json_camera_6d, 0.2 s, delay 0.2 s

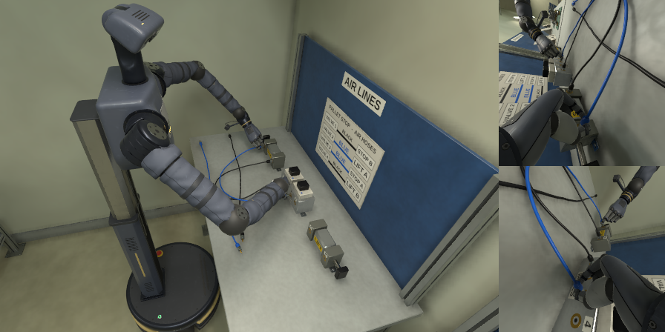R 162 136 1310, 47 57 68, -30 -62 72, 3, tips 16 34 124, 16 60 126, 7 45 63, -10 43 56, -22 42 51. L 54 -109 1594, 51 57 65, -24 -63 74, 4, tips 16 -33 123, 16 -59 125, 7 -45 62, -10 -43 56, -22 -42 51. Base. Camera 1854, 3 -76 -64
{"right": {"position": [0.162, 0.136, 1.310], "rotation": [-0.832, 0.542, 0.121, -0.300, -0.622, 0.723], "gripper": 0.003, "thumb": [0.016, 0.034, 0.124], "index": [0.016, 0.060, 0.126], "middle": [0.007, 0.045, 0.063], "ring": [-0.010, 0.043, 0.056], "little": [-0.022, 0.042, 0.051]}, "left": {"position": [0.054, -0.109, 1.594], "rotation": [-0.829, 0.528, 0.186, -0.238, -0.633, 0.737], "gripper": 0.004, "thumb": [0.016, -0.033, 0.123], "index": [0.016, -0.059, 0.125], "middle": [0.007, -0.045, 0.062], "ring": [-0.010, -0.043, 0.056], "little": [-0.022, -0.042, 0.051]}, "base": [0.000, 0.000, 0.000]}

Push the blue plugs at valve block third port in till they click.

{"right": {"position": [0.170, 0.136, 1.310], "rotation": [-0.832, 0.542, 0.119, -0.301, -0.622, 0.723], "gripper": 0.000, "thumb": [0.019, 0.066, 0.109], "index": [0.022, 0.029, 0.110], "middle": [0.006, 0.045, 0.063], "ring": [-0.011, 0.043, 0.055], "little": [-0.021, 0.041, 0.051]}, "left": {"position": [0.062, -0.111, 1.597], "rotation": [-0.827, 0.530, 0.186, -0.240, -0.632, 0.737], "gripper": 0.000, "thumb": [0.019, -0.063, 0.111], "index": [0.022, -0.030, 0.111], "middle": [0.007, -0.045, 0.062], "ring": [-0.010, -0.043, 0.055], "little": [-0.021, -0.042, 0.051]}, "base": [0.000, 0.000, 0.000]}
